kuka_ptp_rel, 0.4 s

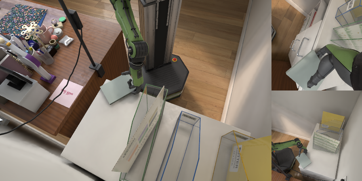R joints -8 21 87 -65 -24, 342 -381 49, -33 -56 -76, 83 20 -51, 96, tips 15 -9 124, 24 104 125, 7 104 126, -10 40 66. Torso joints 915. Camera 777 -441 794, -45 9 -89, 35 93 -8

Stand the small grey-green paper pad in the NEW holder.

PTP_REL {A1 -1.38, A2 0.68, A3 8.08, A4 -3.36, A5 -6.19}
GRIP(67.5)
SET_thumb({thumb_x 0.2, thumb_y 16.7, thumb_z 0.3})
SET_index({index_x -0.1, index_y 4.8, index_z -0.1})
SET_middle({middle_x 0.0, middle_y -17.2, middle_z 0.0})
